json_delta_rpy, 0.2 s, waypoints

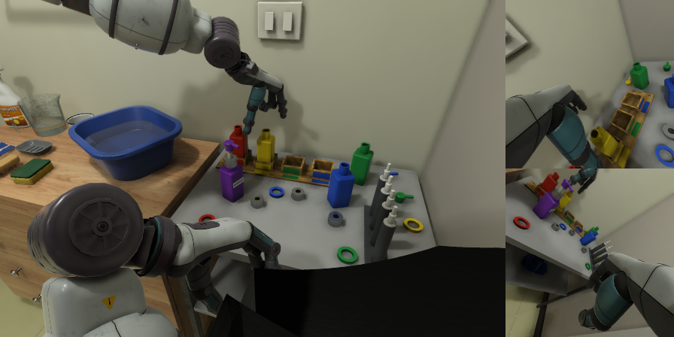R 377 -19 911, 0 -39 -92, 95 -29 12, 50, tips 22 23 154, 30 93 155, 6 93 154. L 846 155 960, 1 -1 -100, -93 37 -1, 85, tips 22 14 152, 22 -129 153, 9 -54 93. Base. Camera 163 -145 1306, 74 37 -57, 44 -90 -2

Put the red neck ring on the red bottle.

{"right": {"thumb": {"thumb_x": 0.1, "thumb_y": 0.0, "thumb_z": 0.1}, "index": {"index_x": 0.0, "index_y": -0.6, "index_z": 0.1}, "middle": {"middle_x": 0.0, "middle_y": 0.2, "middle_z": 0.1}}, "left": {"position": {"x": -6.0, "y": 0.5, "z": 9.0}, "rotation": {"roll": 0.0, "pitch": 0.0, "yaw": 0.5}, "grip": 0.63, "thumb": {"thumb_x": 0.0, "thumb_y": -9.0, "thumb_z": 2.0}, "index": {"index_x": 0.0, "index_y": 9.5, "index_z": 2.0}, "middle": {"middle_x": 0.0, "middle_y": 0.2, "middle_z": 0.1}}}
